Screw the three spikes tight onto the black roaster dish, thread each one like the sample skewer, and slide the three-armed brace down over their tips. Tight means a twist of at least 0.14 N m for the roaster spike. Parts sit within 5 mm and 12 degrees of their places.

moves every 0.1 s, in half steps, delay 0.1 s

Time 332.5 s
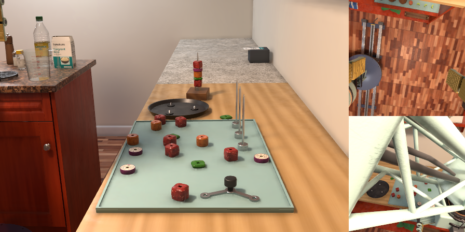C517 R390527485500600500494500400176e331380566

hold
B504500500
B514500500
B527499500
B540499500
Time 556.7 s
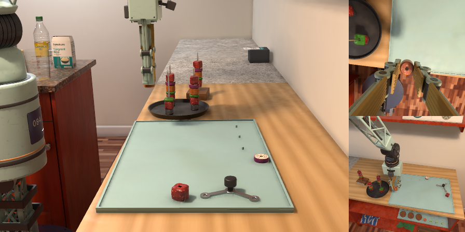C517 R480559560500600498492498400031e411383587

R536466597
R538478600
R536490601
R535500599
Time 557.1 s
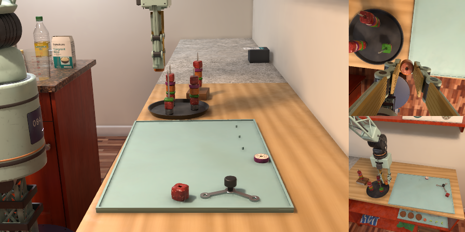C517 R487552580500600498492498400031e409381599

R530506581
R522506558
R512504530
hold
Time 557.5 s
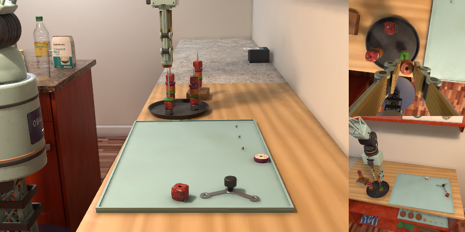C517 R492553595499600498492498400031e413382607

hold
R500500500
R500502500
R500514500502500499500
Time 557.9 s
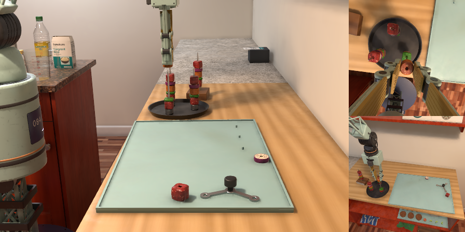C517 R492553596500600500492500400031e413382607

R500528500
R500538500
R500546500
R500562500
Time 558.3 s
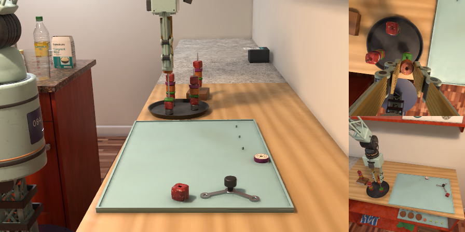C517 R492559596500600500492500400031e416384606

R500576500
R500578500
R500568500
R500548500
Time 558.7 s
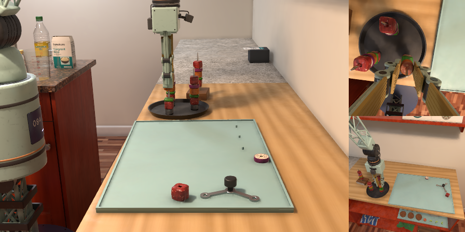C517 R492574596500600500492500400031e428390604

R500532500499500498518
hold
R500504500
hold
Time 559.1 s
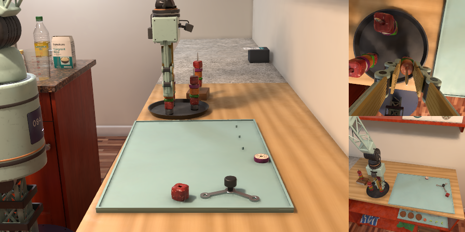C517 R492580596500600500492500400031e433394603

hold
R500500500
hold
hold
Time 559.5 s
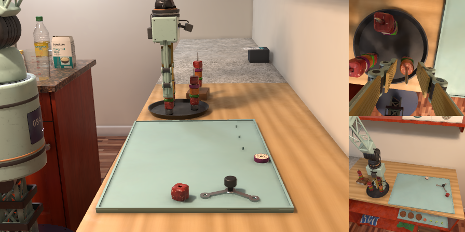C517 R492580595500600500492500400049e433394604

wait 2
R500474500500500500505
R500444500
R498412501
R502400499
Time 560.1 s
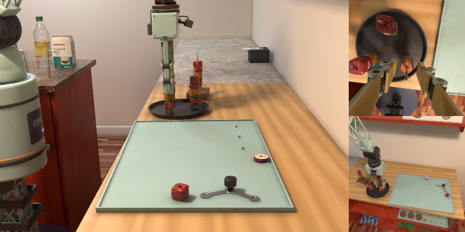C517 R492575595501600500492500400052e429391604

R504394491
R511404478
R529448448
R545494419
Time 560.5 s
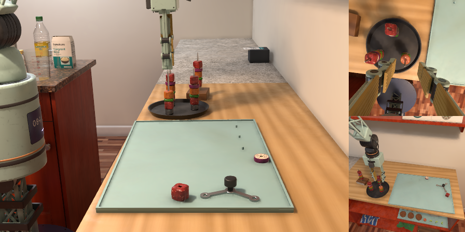C517 R493554594501600500492500400054e413382605

R556526402
R555530403
R553532404
R554536401
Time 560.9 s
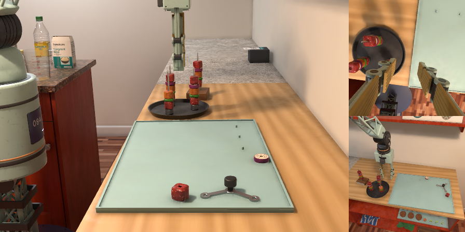C517 R503555576500600501492501400054e422388596

R552536402
R552536402
R553536404
R553538404
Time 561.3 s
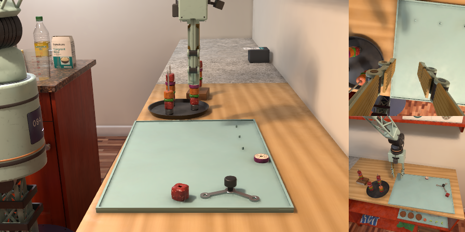C517 R514562556499600502492502400054e433397584

R553536404
R554536401
R554536401
R552538402
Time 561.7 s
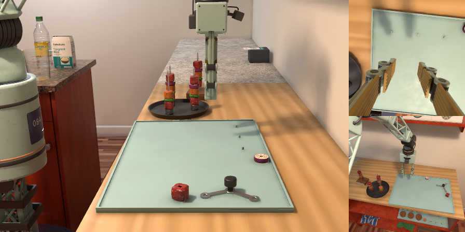C517 R525569536499600502492502400054e443408571

R552538402
R552538402
R553538404
R553538404
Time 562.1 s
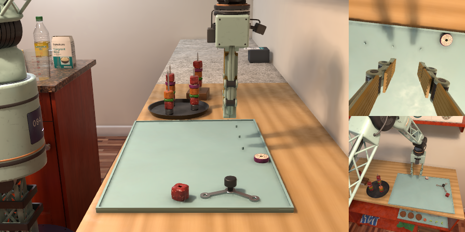C517 R536576516499600502492502400054e452422559

R555538403
R550536407
R541530424
R529522444
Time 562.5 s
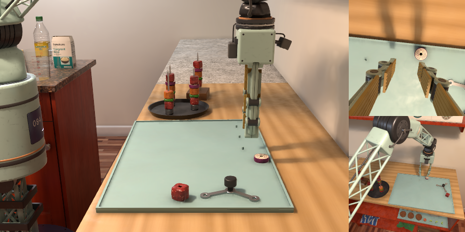C517 R546583497498600502492502400054e460439547

R518514470
hold
R501502497
hold
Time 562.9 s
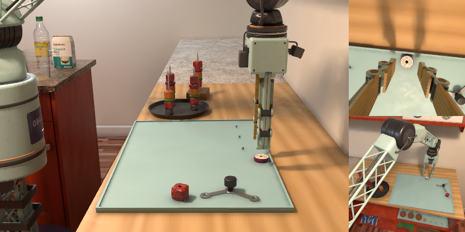C517 R551586490499600501492501400054e462446543

R500504500
R503524501
R504544503
R503554501
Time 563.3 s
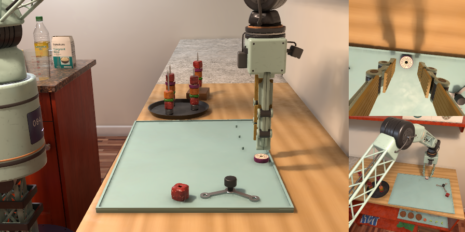C517 R551587490500600500492500400054e462445543

R501548502
R500528500
hold
hold
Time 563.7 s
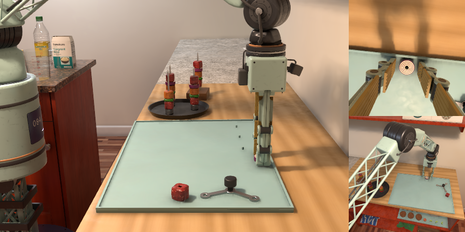C517 R551597490500600500492500400054e465451542

R502500499500500500480
hold
R500500500
hold
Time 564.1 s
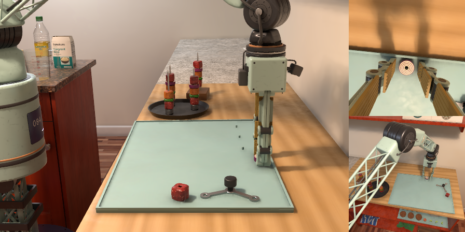C517 R551596490500600500492500400051e465450542

hold
hold
hold
R500500500500500500497
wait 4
R497476506
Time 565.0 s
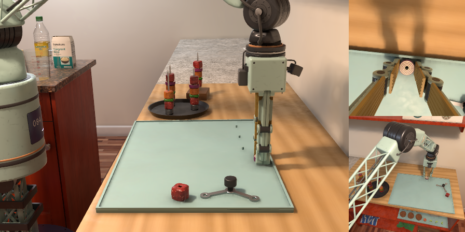C517 R551596490500600500492500400036e465450542

R491452516
R474438545
R460448574
R452456592
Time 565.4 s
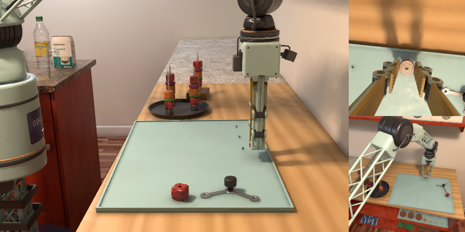C517 R547588496501600500492500400036e461442545

R447460596
R446464595
R447464596
R446464595
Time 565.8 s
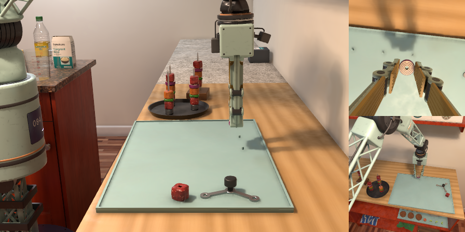C517 R537579516502600499492499400036e453424558

R447464596
R446464595
R447464596
R446464595
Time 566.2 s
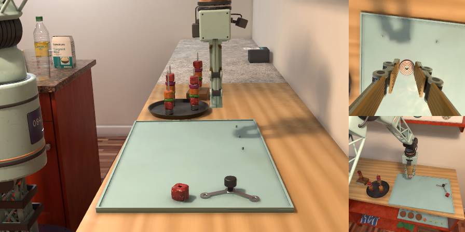C517 R526572535502600498492499400036e445410570

R447464596
R447466596
R447466596
R446464595
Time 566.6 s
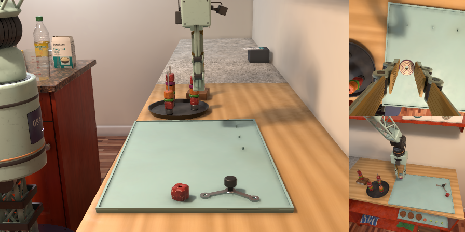C517 R515564555502600498492499400036e435398583

R448464594
R447468596
R446472599
R445480597
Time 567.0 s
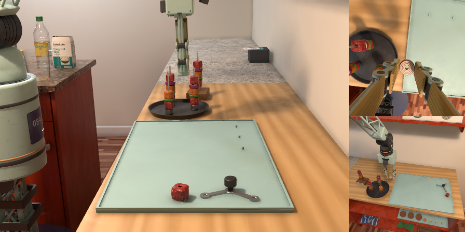C517 R503557575502600498492499400036e424389595

R448488594
R457498577
R469502557
R484504529
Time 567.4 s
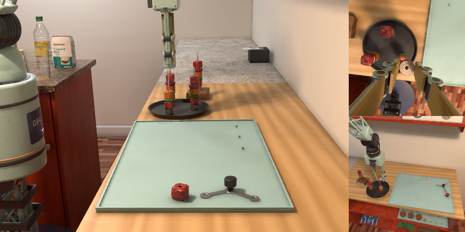C517 R494555593501600498492498400036e415383605

R494502510
hold
hold
hold
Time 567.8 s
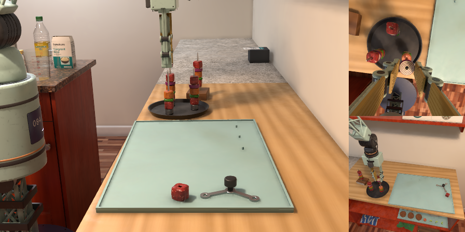C517 R492555595500600500492500400036e414382606

hold
R500516500
R500530500
R501544502
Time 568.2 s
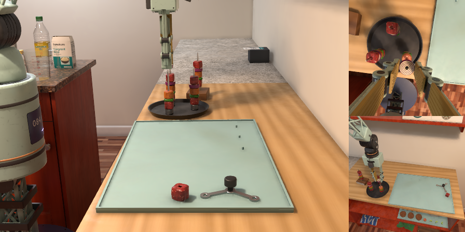C517 R492557595500600500492500400036e415383606

R501550502
R500564500
R502570499
R500558500
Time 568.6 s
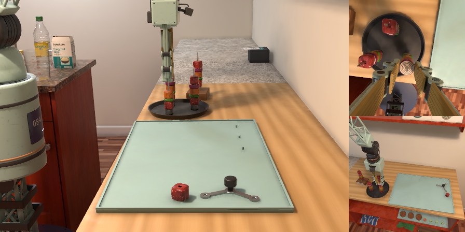C517 R492569595499600500492500400036e424387605

R500536500499500498517
R497516499
hold
hold
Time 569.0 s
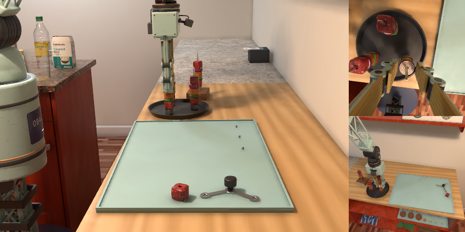C517 R492576595500600500492500400050e430392604

hold
hold
R500476500500500500492
R500448500500502500500
R500416500500504500500
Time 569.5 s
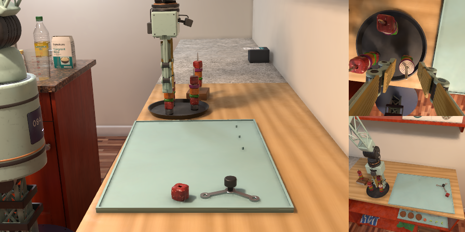C517 R492575595500600500492500400053e429391604

R500400500500506500500
R502392495501508502500
R500402484501510502500
R505452450501510502500
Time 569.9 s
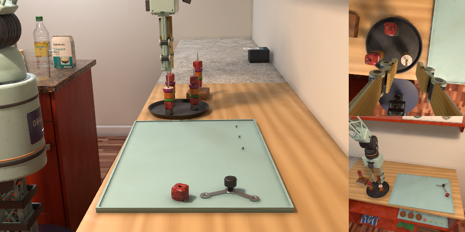C517 R492555595501600500488500401046e414382606

R505504416501510502500
R508536396501510502500
R507538394499508503500
R504532393498508501500
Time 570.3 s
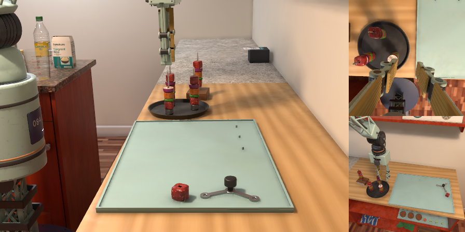C517 R493552580500600501481501402046e413382599

R506532392497508499500
R503530392496508500500
R506526392495508498500
R507526390495508498500
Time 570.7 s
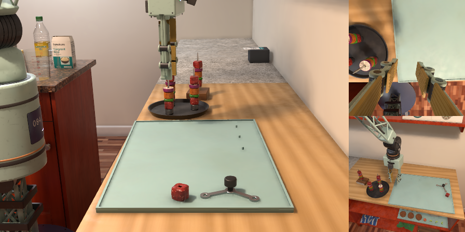C517 R494558559500600502475502403046e419388586

R505526391495508498500
R506528392496508500500
R507526390496508500500
R505526391496508500500
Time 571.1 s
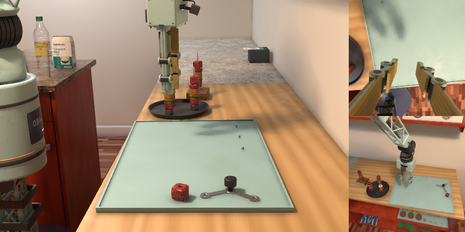C517 R495563536500600502470502405046e423394573

R505526391495508498500
R508528392495508498500
R507528390495508498500
R505528391495508498500
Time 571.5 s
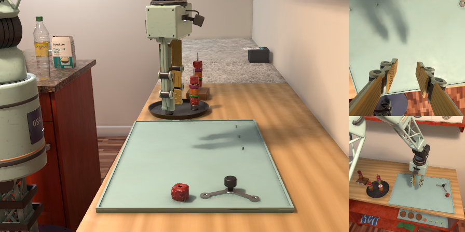C517 R496569514500600502465502407046e427401559

R505526391495508498500
R505526391496508500500
R507528390496508500500
R505528391495508498500
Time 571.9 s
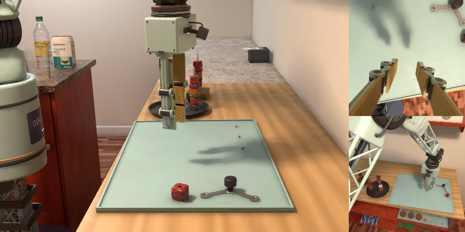C517 R497574491499600502459501409046e430410545

R506528392496506497500
R505526391496506497500
R507528390495508498500
R506528392495508498500
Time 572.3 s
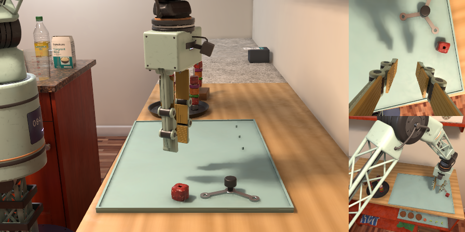C517 R499579469499600502455502411046e432422531

R506526397495508498500
R504524414495506498500
R504516439495504498500
R504506469
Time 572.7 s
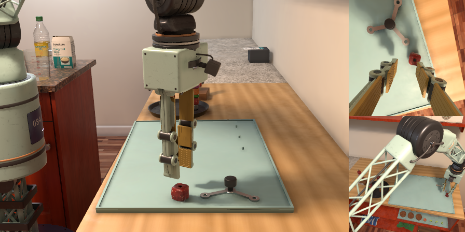C517 R499585448499600502450501413046e433434518

hold
R500500500
hold
R500504500
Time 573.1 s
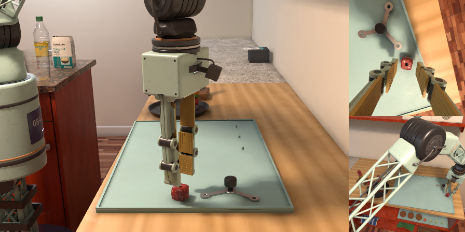C517 R500585444500600500449500414046e433436517

R501516502500500500500
R500532500
R500542500
R500534500
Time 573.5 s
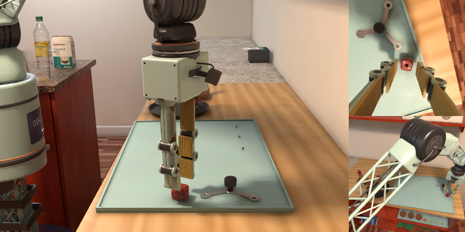C517 R500589444500600500449500414046e434438516

R501520502
R500508500
hold
R500498500500500500481
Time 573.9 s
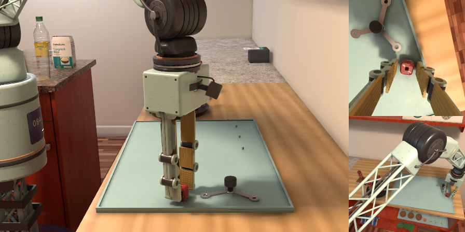C517 R500594444500600500449500414046e435440515

R500500500
hold
hold
hold
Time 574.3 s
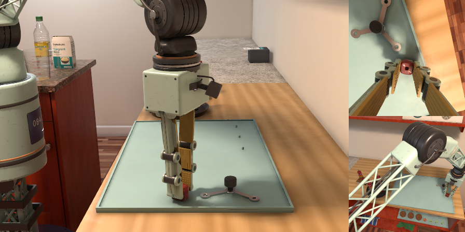C517 R500594444500600500449500414029e435440515

hold
R499478507500498500497
R499456519500496500500
R497444549500494500500
R498452581500492500500
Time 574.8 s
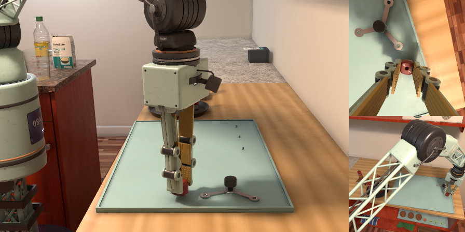C517 R500589446500600500450500413029e434437517

R496462602500490500500
R496466607501490502500
R493472606502492504500
R496474607504492503500
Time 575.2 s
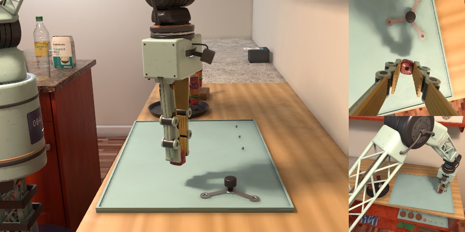C517 R499581465501600499456499410029e432423530

R494472608504490503500
R494472608504490503500
R496472607504490503500
R494472608505490502500
